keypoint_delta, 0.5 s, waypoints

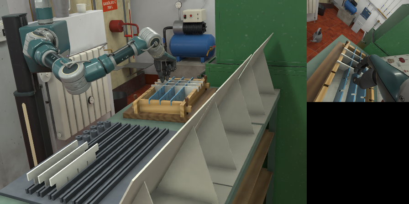R 14 425 1486, 3 100 3, 49 -4 87, 12, tips 15 33 124, 23 60 125, 7 60 125, -10 41 66, -22 40 59. Base. Camera 551, -2 34 94, 100 7 0

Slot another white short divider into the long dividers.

R395494334490500511504501485t500500500m500500500r500499500l501499501 B500500500
